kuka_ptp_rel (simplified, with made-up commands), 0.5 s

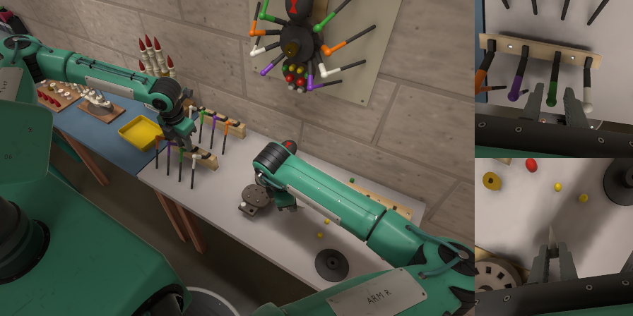R joints 75 37 -90 117 -117 99 -45, 512 -160 73, 16 -22 -96, -83 -56 -1, 14. L joints 102 50 -112 120 88 -74 -112, 501 221 125, 4 0 -100, -1 -100 0, 30. Torso joints 583. Base. Camera 103 -323 801, 50 41 -76, 56 -82 -8

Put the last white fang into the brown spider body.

R: PTP_REL {A1 -8.48, A2 6.71, A3 13.20, A4 2.96, A5 14.10, A6 -14.21, A7 18.21}
R: GRIP(0.0)
